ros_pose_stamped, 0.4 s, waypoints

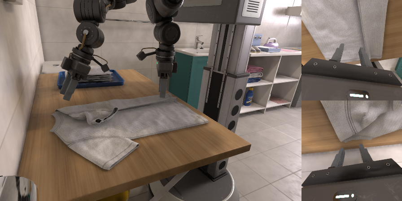R 684 -18 85, 46 -2 -89, 0 100 -2, 46. L 367 93 81, -2 -3 -100, -52 -85 3, 46. Base. Camera 782 641 318, -52 -77 -37, -84 54 5
right_pose: {position: {x: 0.6842, y: -0.0176, z: 0.0845}, orientation: {x: -0.005, y: 0.972, z: -0.012, w: 0.235}}
right_gripper: {position: 0.0457}
left_pose: {position: {x: 0.3672, y: 0.0930, z: 0.0815}, orientation: {x: 0.962, y: -0.273, z: -0.004, w: 0.015}}
left_gripper: {position: 0.0463}
base: {forward: 0.0000, left: 0.0000, turn_left: 0.000}

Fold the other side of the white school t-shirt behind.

right_pose: {position: {x: 0.6839, y: -0.0166, z: 0.0843}, orientation: {x: -0.004, y: 0.972, z: -0.012, w: 0.236}}
left_pose: {position: {x: 0.3669, y: 0.0938, z: 0.0823}, orientation: {x: 0.962, y: -0.273, z: -0.004, w: 0.015}}
base: {forward: 0.0000, left: 0.0000, turn_left: 0.225}
